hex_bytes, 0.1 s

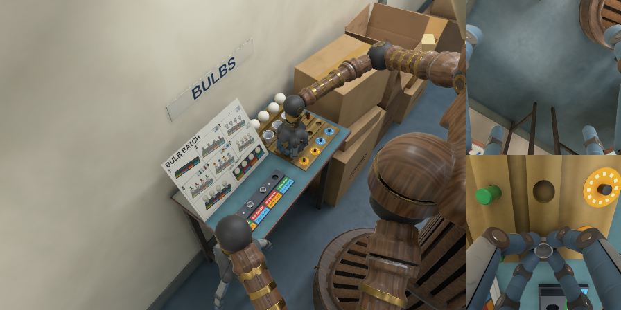R 132 1191 938, 0 100 0, 8 0 -100, 20, tips 0 -19 178, 20 0 178, 0 20 178, -19 0 178. L -75 958 315, 0 100 0, 67 0 75, 195, tips 0 110 179, 110 0 179, 0 -110 179, -110 0 179. Base. Camera 1219, -9 78 62, 99 11 0

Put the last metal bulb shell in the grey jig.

8008007B3800800800FA0800800800800800800800800800800800800800800800800800800000800800800800800800800800800800800800800800800
